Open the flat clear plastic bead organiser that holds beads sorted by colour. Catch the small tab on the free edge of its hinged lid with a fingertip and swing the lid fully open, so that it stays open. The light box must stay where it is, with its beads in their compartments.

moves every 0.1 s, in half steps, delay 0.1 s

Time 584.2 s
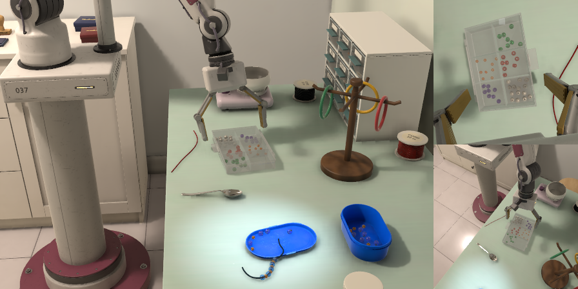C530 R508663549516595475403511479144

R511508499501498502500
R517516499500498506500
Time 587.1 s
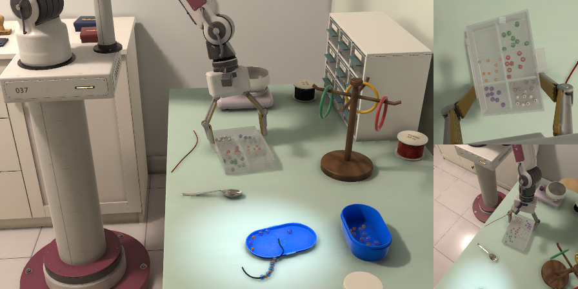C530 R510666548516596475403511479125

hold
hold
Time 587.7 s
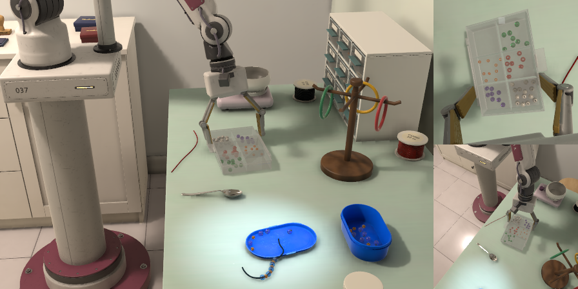C530 R508666548516596475403511479125

R498500499488500499500
R498500499485500500500
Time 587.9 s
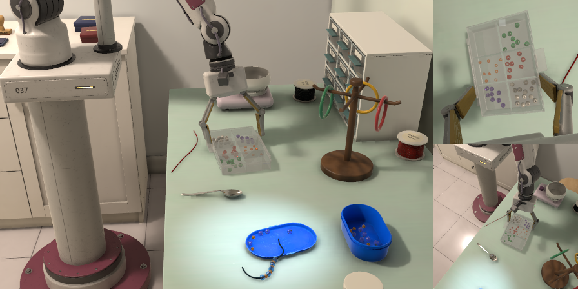C530 R508666548516595472403511480125

R500500500485500500500
R500500500485500500500
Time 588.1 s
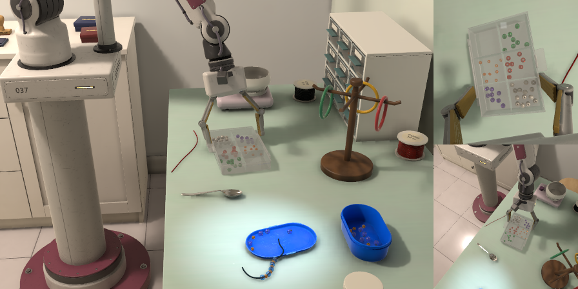C530 R508666548517594470403511479125

R500500500486500498500
R500500500486500498500
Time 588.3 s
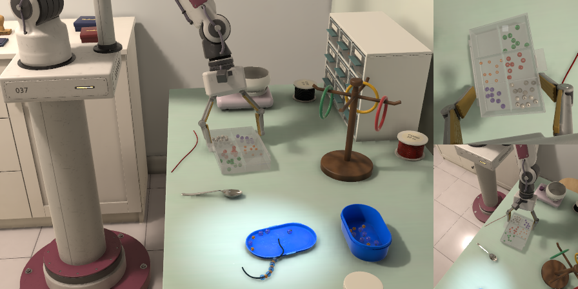C530 R508666548517592466403510479125

R500502500486500498500
R500502500485502500500
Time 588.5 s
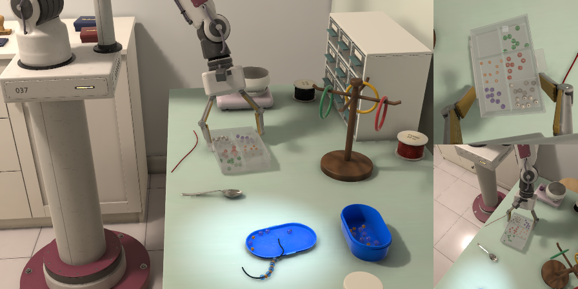C530 R508666548518591464403511479125

R500502500485502500500
R500502500485502500500
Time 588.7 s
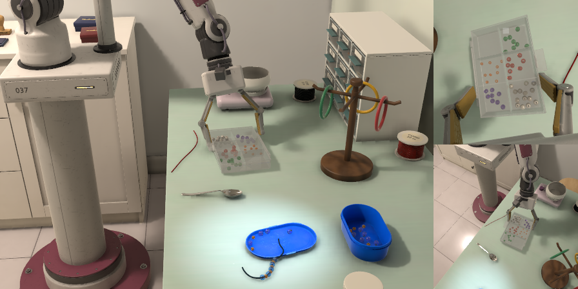C530 R508665548519590461403511479125

R500502500485500500500
R500502500485500500500
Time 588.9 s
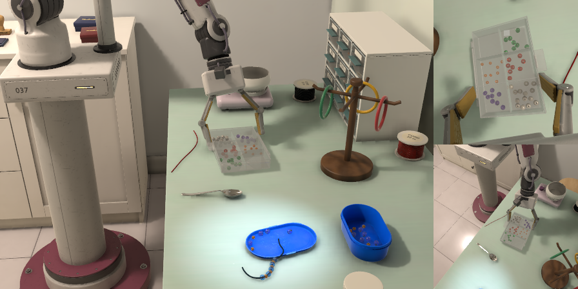C530 R508665548519588457403511479125

R500502500484500499500
R498502501480500498500
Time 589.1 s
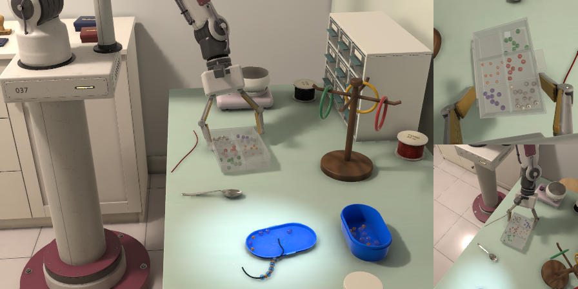C530 R508665548520587455403511479125

R498502501478502498500
R498502501474502497500
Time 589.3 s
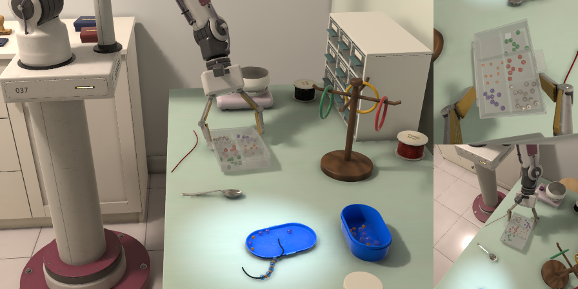C530 R508665548521584451403511479125

R498504499474500497500
R498504499472500496500
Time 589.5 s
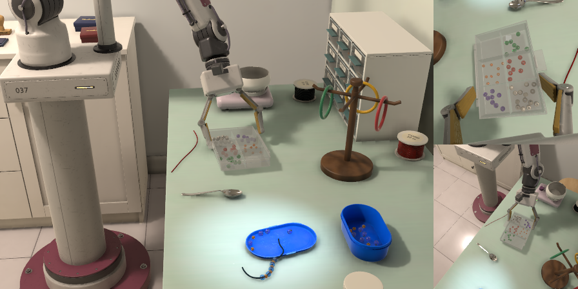C530 R508665549522581446403512479125

R500504500474500497500
R502500501478500496500
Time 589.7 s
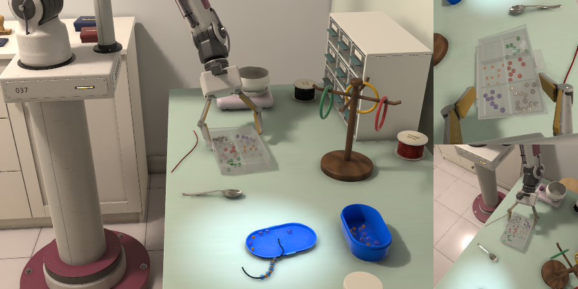C530 R508665549523577440403511478125

R502500501486500498510
hold
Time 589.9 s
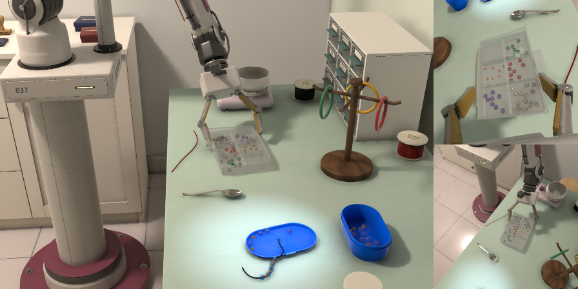C530 R508665549523573436403511477125

hold
hold
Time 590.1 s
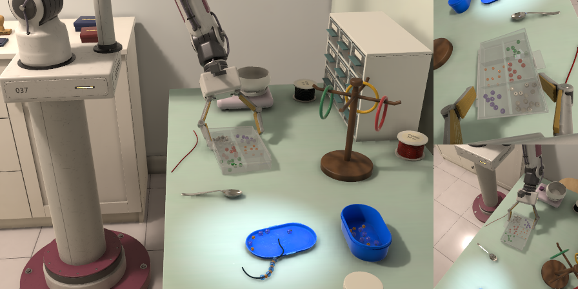C530 R508665549524572435403511477125

hold
hold
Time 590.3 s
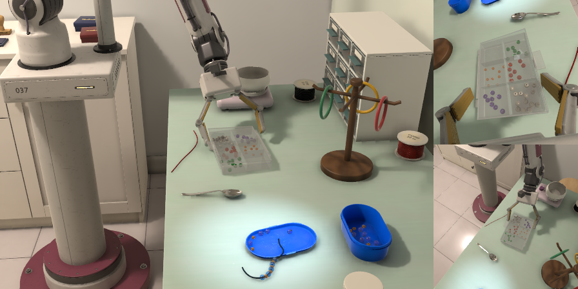C530 R508665549523572435403511477135

hold
hold
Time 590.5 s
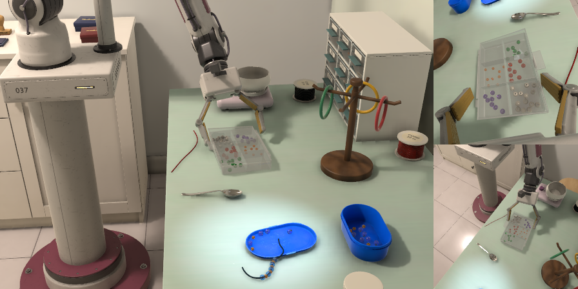C530 R508665549523572435403510477135

hold
R501500498501502498500
R502500484502506492500
